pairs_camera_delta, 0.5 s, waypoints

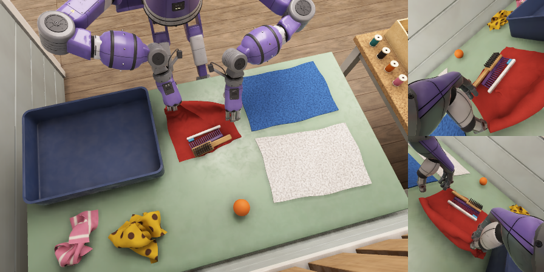R -113 -128 1065, -5 26 96, 39 89 -22, 0, tips 15 42 125, 22 51 126, 4 49 127, -13 47 121. L 96 -106 1089, -1 26 96, -8 -96 26, 56, tips 15 -12 124, 21 -82 126, 4 -82 125, -13 -83 121. Base. Camera 1040, 1 -37 -93

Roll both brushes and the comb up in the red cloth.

R: position x=-13 y=+40 z=-17 rotation rx=-4.0 ry=-3.8 rz=-14.9 grip=+1 thumb thumb_x=+6 thumb_y=+39 thumb_z=-20 index index_x=-4 index_y=-24 index_z=-12 middle middle_x=+1 middle_y=-13 middle_z=-7 ring ring_x=+0 ring_y=+0 ring_z=+0 | L: position x=-28 y=+5 z=-8 rotation rx=+8.7 ry=+3.5 rz=+10.2 grip=+1 thumb thumb_x=+0 thumb_y=+1 thumb_z=+0 index index_x=+0 index_y=+0 index_z=+0 middle middle_x=+0 middle_y=+0 middle_z=+0 ring ring_x=+0 ring_y=-1 ring_z=+0 | base forward=+0 left=+0 turn_left=+0.0
